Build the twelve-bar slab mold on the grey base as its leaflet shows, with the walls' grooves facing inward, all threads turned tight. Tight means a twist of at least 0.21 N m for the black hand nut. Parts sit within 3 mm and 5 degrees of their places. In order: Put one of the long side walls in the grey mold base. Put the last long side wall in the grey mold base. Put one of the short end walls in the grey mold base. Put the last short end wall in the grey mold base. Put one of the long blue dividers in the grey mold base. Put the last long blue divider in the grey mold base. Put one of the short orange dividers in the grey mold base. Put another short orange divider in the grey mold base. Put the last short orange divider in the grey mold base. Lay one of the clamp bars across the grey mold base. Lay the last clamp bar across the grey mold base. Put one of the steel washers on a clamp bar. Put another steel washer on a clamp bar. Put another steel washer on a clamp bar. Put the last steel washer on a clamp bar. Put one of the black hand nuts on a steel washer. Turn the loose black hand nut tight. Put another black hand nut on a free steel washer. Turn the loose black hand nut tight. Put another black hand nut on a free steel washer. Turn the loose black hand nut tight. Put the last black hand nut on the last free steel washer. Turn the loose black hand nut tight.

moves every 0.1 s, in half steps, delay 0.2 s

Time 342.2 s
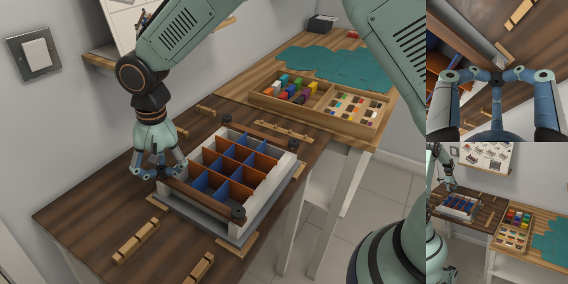C537 R469617371501600501411500546023t500480632i517509631m483510632e533501345

R501502498500614500500
R501502498502614501500
R501502498502614501500
R501502498500616500500
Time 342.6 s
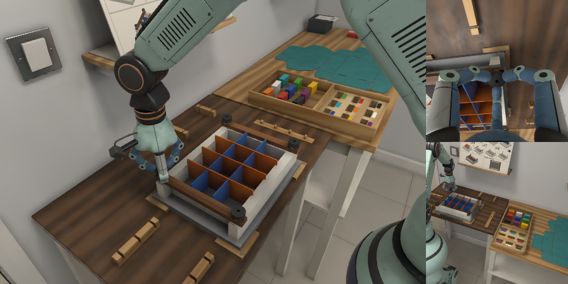C537 R469617371502600501479500598023t500480632i517509631m483510632e533501345

R501502498500616500500
R501502498501614498500
R501502498500614500500
R501502498502614501500
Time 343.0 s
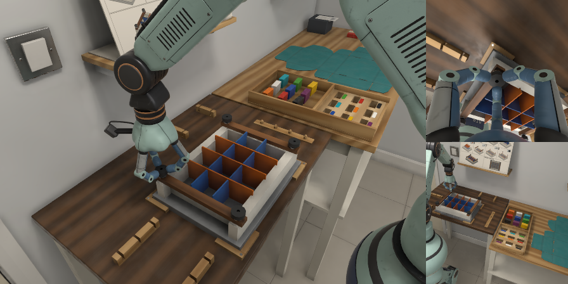C537 R469617371502600500562499579023t500480632i518509632m483510632e533501346

R501502498503616499500
R501502498500608500500i475489479m522486480
R501502498500566500500
R501502498500522500500
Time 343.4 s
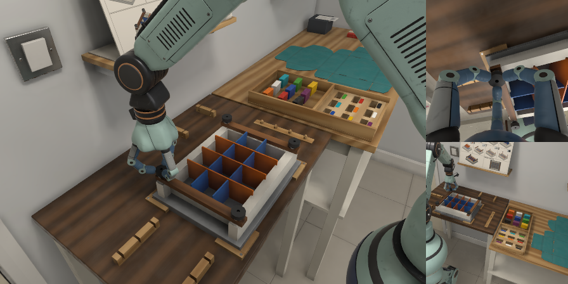C537 R469617371502600500600498504023t500480632i518509632m484510632e533502346

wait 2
Rt500509495i486494491m512492492
Rt500501500i499500500m501500500
Rt500498500i502501500m498501500
Rt500495500i504502500m496502500
Rt500494500i505504500m494503500
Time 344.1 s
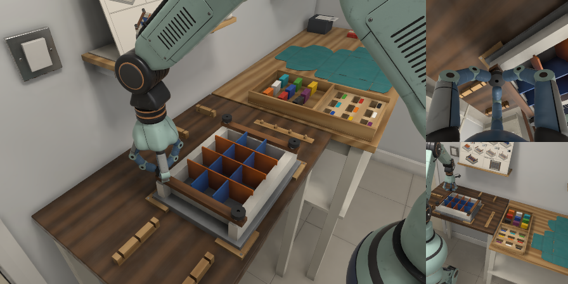C537 R469617371502600499599498484024t500479632i518509632m483510632e533501346

Rt500494500i504504500
Rt500498500
hold
R500500500500476500500i500500501
